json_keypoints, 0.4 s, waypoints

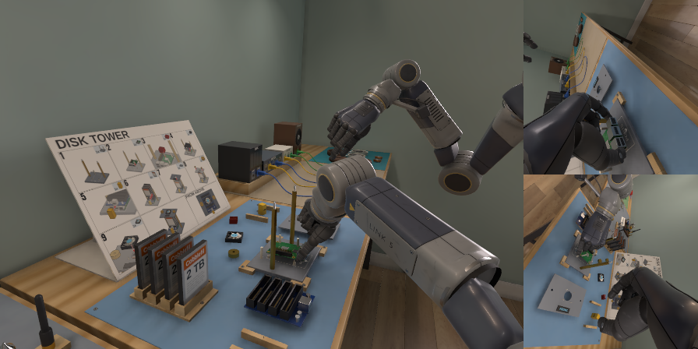R 479 -209 209, 44 -14 -89, 30 95 0, 21, tips 15 22 125, 15 72 125, 6 43 74, -10 40 66, -21 39 60. L 490 -3 43, 47 0 -89, 0 100 0, 32, tips 15 -14 124, 16 -77 125, 6 -45 63, -10 -43 56, -22 -42 51. Base. Camera 339 552 362, 41 -87 -27, -90 -43 2
{"right": {"points": [425.5, -192.1, 315.2, 472.6, -227.9, 208.9, 484.9, -189.2, 209.1], "thumb": [14.7, 21.9, 124.5], "index": [15.3, 71.6, 125.4], "middle": [6.5, 43.5, 74.5], "ring": [-9.6, 40.3, 66.2], "little": [-21.0, 38.8, 59.9]}, "left": {"points": [434.3, -2.7, 149.0, 490.1, 23.1, 42.7, 490.1, -28.6, 42.8], "thumb": [15.3, -14.2, 124.2], "index": [15.6, -76.6, 125.2], "middle": [6.4, -45.2, 62.9], "ring": [-9.7, -42.7, 55.6], "little": [-21.9, -41.7, 50.8]}, "base": [0.0, 0.0, 0.000]}

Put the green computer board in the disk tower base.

{"right": {"points": [425.4, -192.1, 315.3, 472.4, -228.1, 209.0, 484.9, -189.0, 209.2], "thumb": [14.8, 22.2, 124.6], "index": [15.1, 71.9, 125.4], "middle": [6.4, 43.7, 74.9], "ring": [-9.7, 40.4, 66.6], "little": [-20.8, 38.8, 60.0]}, "left": {"points": [428.2, -7.8, 144.4, 488.6, 12.2, 41.0, 489.5, -23.9, 40.9], "thumb": [17.2, -32.2, 121.3], "index": [17.1, -59.3, 122.1], "middle": [6.4, -45.0, 63.1], "ring": [-9.8, -42.5, 55.7], "little": [-21.4, -41.3, 51.2]}}
